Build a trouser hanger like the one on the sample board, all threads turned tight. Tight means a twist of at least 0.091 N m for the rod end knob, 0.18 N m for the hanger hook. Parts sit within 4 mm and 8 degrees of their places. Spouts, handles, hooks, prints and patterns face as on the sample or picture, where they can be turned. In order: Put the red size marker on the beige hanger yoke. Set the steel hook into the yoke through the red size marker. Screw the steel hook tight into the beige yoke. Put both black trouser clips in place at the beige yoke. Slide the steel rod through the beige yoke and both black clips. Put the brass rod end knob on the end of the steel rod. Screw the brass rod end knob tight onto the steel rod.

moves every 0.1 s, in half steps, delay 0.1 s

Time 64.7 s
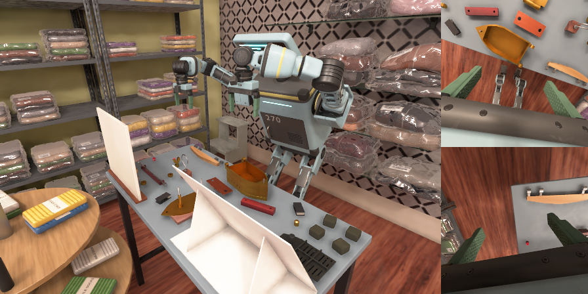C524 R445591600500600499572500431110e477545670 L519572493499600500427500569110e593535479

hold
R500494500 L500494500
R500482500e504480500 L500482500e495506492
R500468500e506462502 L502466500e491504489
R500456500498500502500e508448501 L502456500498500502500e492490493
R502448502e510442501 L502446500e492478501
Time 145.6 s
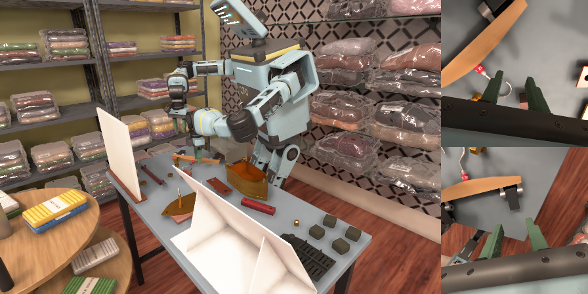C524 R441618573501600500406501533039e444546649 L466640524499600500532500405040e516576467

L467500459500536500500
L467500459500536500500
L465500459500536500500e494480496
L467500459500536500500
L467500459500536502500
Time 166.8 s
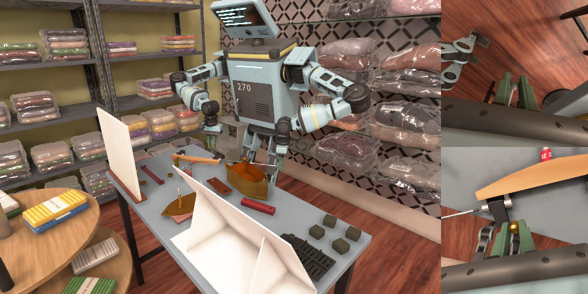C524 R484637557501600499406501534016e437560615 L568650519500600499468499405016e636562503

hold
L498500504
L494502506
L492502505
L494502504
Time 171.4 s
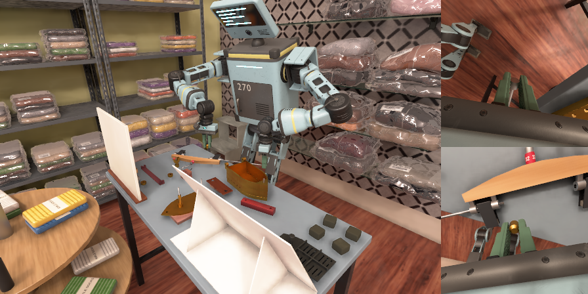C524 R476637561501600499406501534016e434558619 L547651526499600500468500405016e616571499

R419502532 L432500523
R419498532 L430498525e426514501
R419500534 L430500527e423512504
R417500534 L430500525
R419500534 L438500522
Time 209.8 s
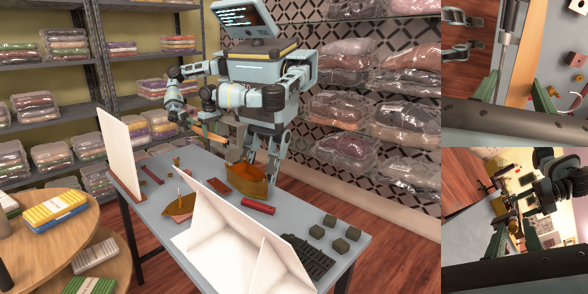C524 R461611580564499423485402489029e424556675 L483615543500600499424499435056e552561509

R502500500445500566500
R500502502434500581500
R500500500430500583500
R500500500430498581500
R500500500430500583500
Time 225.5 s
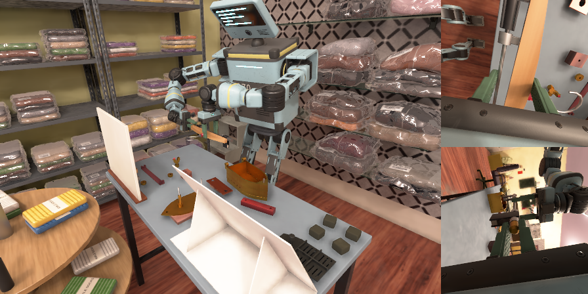C524 R461611579564500423497400498016e426561679 L482615544499600499424499435056e552561509

R498500502513500483500
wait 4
R500500500500500500500
hold
hold
hold
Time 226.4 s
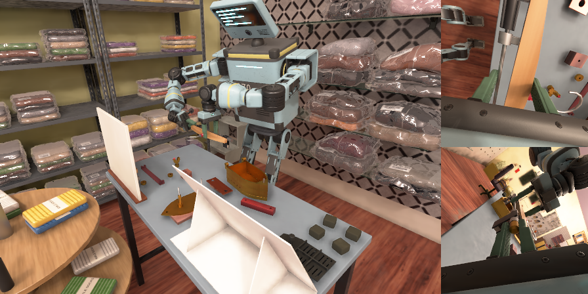C524 R461612579564499423476405481016e425560678 L482615543499600499424499435056e552561509

hold
R500500500500500500500
hold
hold
hold
R500500500500500500513
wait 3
R500500502491500511500
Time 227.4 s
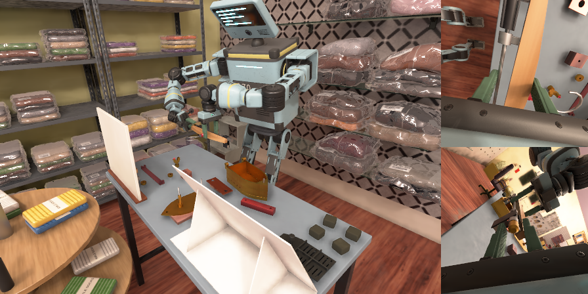C524 R461612579564499423476405481029e425560678 L483615543500600499424499435056e552560509

R500500502463500543500
R500500502441500570500
R500500502434500579500
R500500502432500579500
R500500500432500579500e505512510
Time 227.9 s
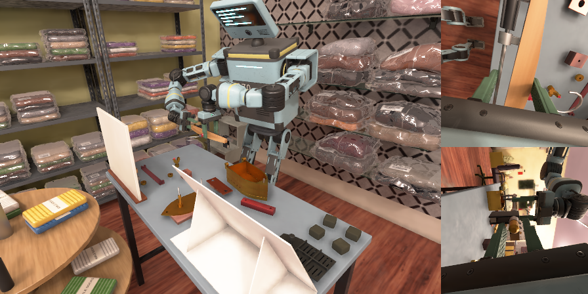C524 R461612579564499423521404518029e427563681 L482615543500600499424499435056e552560509

R500500500432500581500
R500498500432500581500
R500500500434500581500
R500500500432500581500
R500500500432500581500
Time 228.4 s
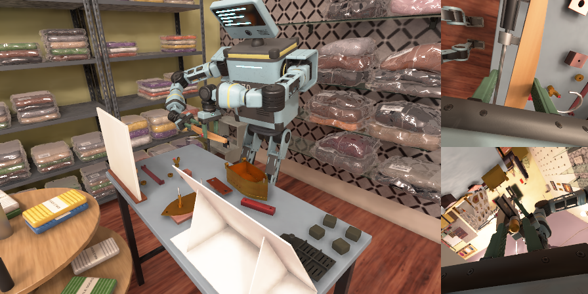C524 R461612579564499423573472562029e429567684 L482615543500600499424499435056e552561509

R500500500432500581500e507510509
R500500500432500579500
R500500500432500581500
R502502500434500581500
R502498500432500581500
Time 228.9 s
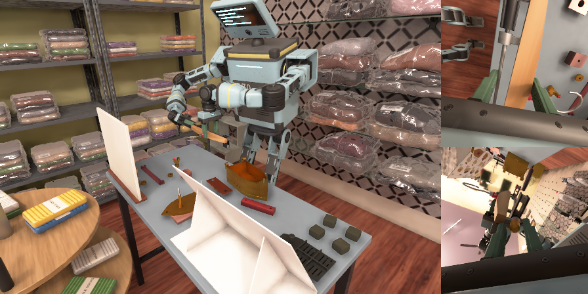C524 R461612579564499423558566548029e431571686 L482615543500600499424499435056e552560509

R500500500432500579500e508512507
R500500500432500579500
R500500500432500581500
R502502500432500581500
R502500500432500581500
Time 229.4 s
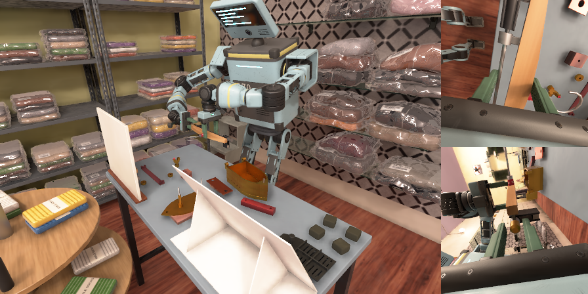C524 R461612579564499423488599489029e434575689 L482615543500600499424499435056e552560509

R500500500432500581500e510514507
R500500500432500579500
R500500500432500579500
R500500500432500579500
R500498500432500581500
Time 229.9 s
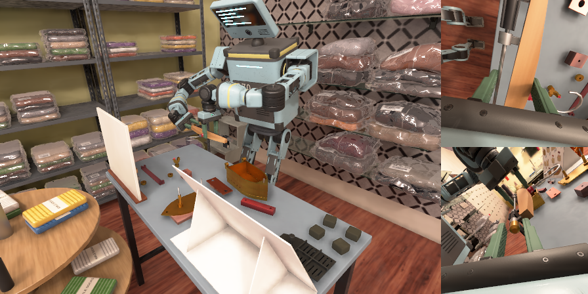C524 R461612579564499423429539441029e437581691 L482615543500600499424499435056e552560509

R500500500434500581500e512516507
R502500500434500579500
R502500500441500570500
R500500500467500540500
R500500498489500511500
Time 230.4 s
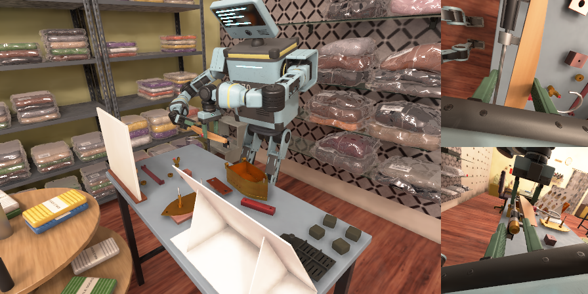C524 R461612579564499423435446446029e442587693 L482615543500600499424499435056e552560509

hold
hold
R500498502502500500471
hold
R500500500500500500500
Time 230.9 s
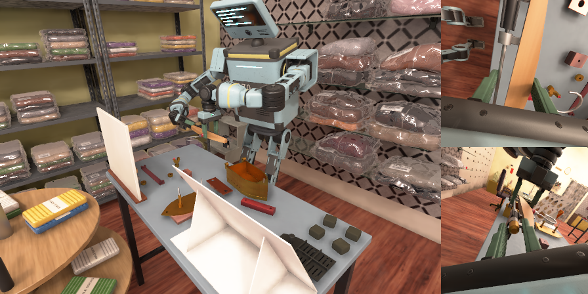C524 R461612579564499423438440449019e442587692 L482615543500600499424499435056e552560509

hold
hold
hold
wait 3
R500500500529500464500
R500500500559500428500e482476495
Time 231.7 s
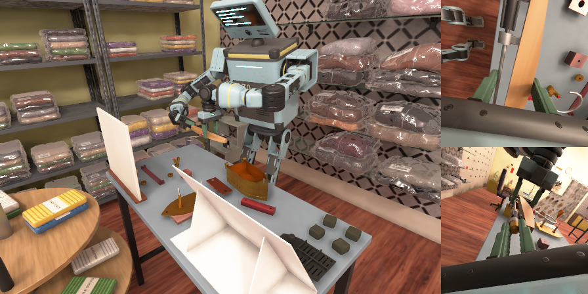C524 R461612579564499423438440449015e442587692 L482615543500600499424499435056e552560509

R500500500568500417500
R500500500568500417500
R500500500570500417500
R500498502568500421500
R500500500476500528500 L500500500498500500500
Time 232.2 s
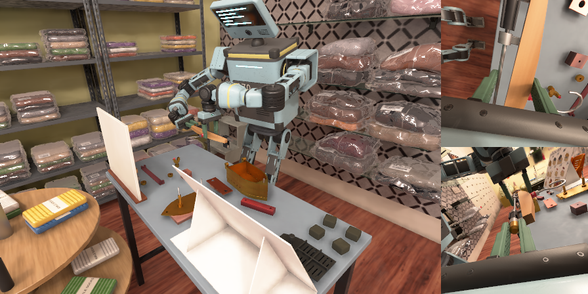C524 R461612579564499423428532439015e438581691 L483615543500600499424500435056e552560509

hold
hold
hold
hold
R502500500
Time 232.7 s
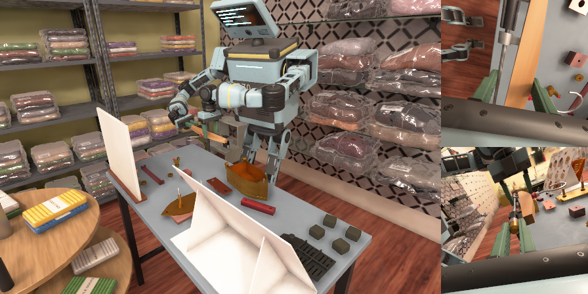C524 R461612579564499423425517436015e439583691 L482615543499600499424499435056e552560509

hold
R502500500500500500500
R500498500511500487500
R500498500524500472500e490488495 L500498500500500500500
R500500500531500462500
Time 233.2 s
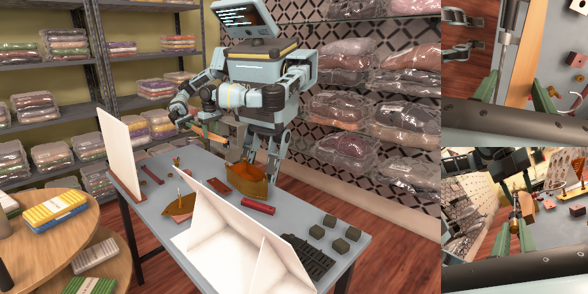C524 R461612579564499423425521437015e439583691 L483615543501600500424500435056e552561509

R500500500531500460500
R500500500529500466500
R500498500522500474500
R500500500516500479500
R500500500511500487500
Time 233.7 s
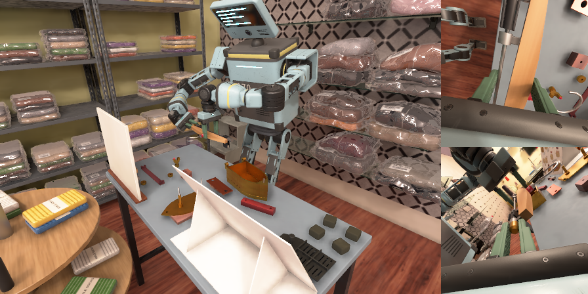C524 R461612579564499423437556446015e437580690 L483615544501600500424501435056e551561509

R500500500507500490500
hold
hold
hold
hold
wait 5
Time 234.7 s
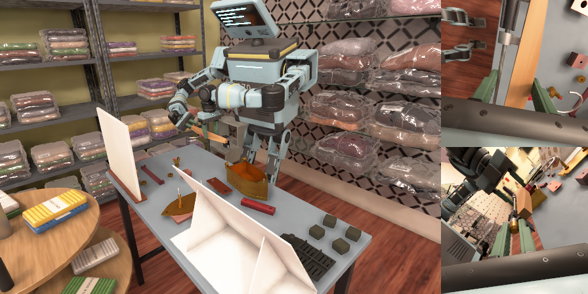C524 R461612579564499423440562449015e437580690 L483615543501600500424501435056e551561509

hold
hold
hold
hold
hold
hold
hold
hold
hold
hold
hold
hold
hold
hold
R500500500502500498500
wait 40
R500498500500500498516
hold
